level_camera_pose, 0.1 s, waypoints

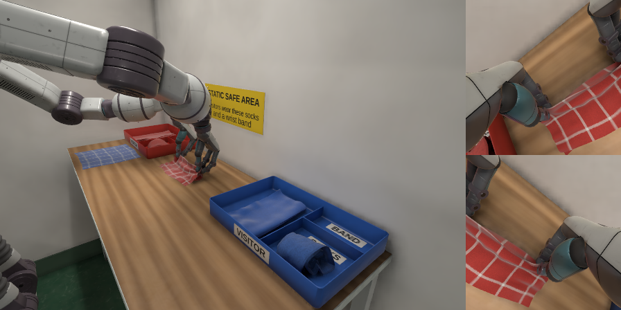R -131 434 968, -32 91 -27, 69 42 59, 0, tips 21 49 154, 30 64 155, 6 61 153. L -245 431 1125, -36 90 -23, -77 -43 -48, 0, tips 20 -48 154, 31 -64 155, 5 -62 154. Base. Camera 477, 0 36 93, 100 -1 0
R467608492468591473569542559000t500500500i500500500m500500500 L439608531464590477423457452000t500500500i500500500m500500500 B500500500

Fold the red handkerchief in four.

R468608492468591473569542560036t500477500i500524499m500527501 L440608532464590477423457452035t501522500i499477500m500473501
